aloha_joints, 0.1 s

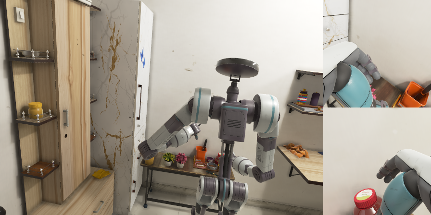R joints 28 14 -25 72 -65 -21 140, 794 -150 652, 69 44 -58, 68 -66 31, 104, tips 21 -4 153, 29 120 155, 6 120 155. L joints 17 41 -30 135 -10 -79 116, 564 196 898, 54 -40 -74, -59 -81 1, 50, tips 21 -23 153, 30 -93 154, 6 -94 154. Torso joints 514. Base. Camera -1258 240 1629, 96 14 -26, 17 -98 8
[0.292, 0.719, -0.515, 2.354, -0.174, -1.373, 2.029, 0.42, 0.021, -0.023, 0.153, 0.030, -0.093, 0.154, 0.006, -0.094, 0.154, 0.490, 0.243, -0.438, 1.254, -1.143, -0.366, 2.445, 0.88, 0.021, -0.004, 0.153, 0.029, 0.120, 0.155, 0.006, 0.120, 0.155, 0.514, 0.000, 0.000, 0.000]

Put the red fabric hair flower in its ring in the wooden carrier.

[0.294, 0.705, -0.510, 2.405, -0.203, -1.474, 2.038, 0.42, 0.022, -0.023, 0.153, 0.030, -0.093, 0.154, 0.006, -0.093, 0.154, 0.420, 0.203, -0.436, 1.367, -1.276, -0.554, 2.424, 0.87, 0.021, -0.004, 0.153, 0.030, 0.120, 0.155, 0.006, 0.120, 0.155, 0.514, 0.000, 0.000, 0.000]
